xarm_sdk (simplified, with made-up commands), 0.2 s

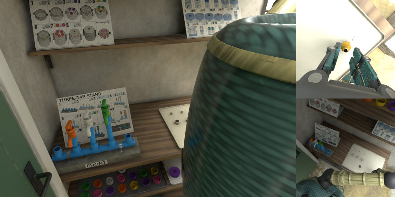R -228 -704 98, 1 0 -100, -71 70 0, 34. Base. Camera 225 255 722, 16 -86 -48, -99 -16 -4
arm.set_servo_cartesian([-227.5, -704.1, 98.2, -179.8, 0.5, -134.8])
arm.set_gripper_position(259)
base.move(0.0, 0.0, 0.0)

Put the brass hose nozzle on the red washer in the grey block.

arm.set_servo_cartesian([-227.7, -704.1, 94.9, -179.8, 0.4, -134.7])
base.move(0.1, 0.0, 0.0)
